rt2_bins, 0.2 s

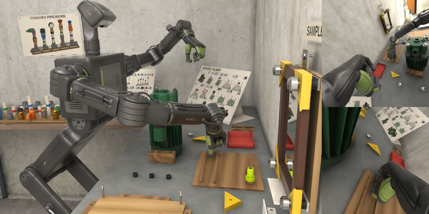R 514 22 8, 0 0 -100, -8 100 0, 2, tips 18 34 106, 18 58 108, 6 44 66, -10 41 58, -21 40 53. L 372 297 337, 0 -26 -97, -82 55 -15, 8, tips 18 -30 106, 18 -64 108, 6 -44 74, -10 -40 66, -22 -39 60. Base. Camera 724 -1033 487, -36 90 -25, 93 36 -5

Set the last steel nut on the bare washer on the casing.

0 127 127 140 128 128 126 254 128 128 128 128 128 128 128 128 127 128 128 128 128 129 127 128 128 128 128 128 128 232 128 128 128 128 128 128 128 128 128 128 128 128 128 128 128 128 128 128
